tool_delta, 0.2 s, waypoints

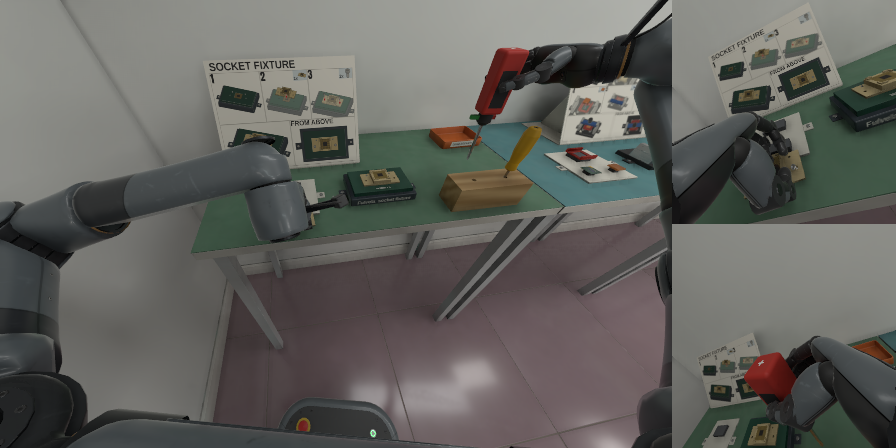R 326 130 510, -90 44 -1, 0 3 100, 36, tips 18 19 124, 26 71 125, 6 71 124, -15 71 121. L -72 370 377, 16 95 28, 37 21 -90, 7, tips 18 -30 108, 25 -63 109, 6 -44 75, -13 -40 67. Base. Camera 401, 0 73 69, 100 0 0

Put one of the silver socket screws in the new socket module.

R501499500500500500485t503535489i498480494m500488495r500496499 L499500506500500500499t500500500i500500500m500501500r500500500 B500500500
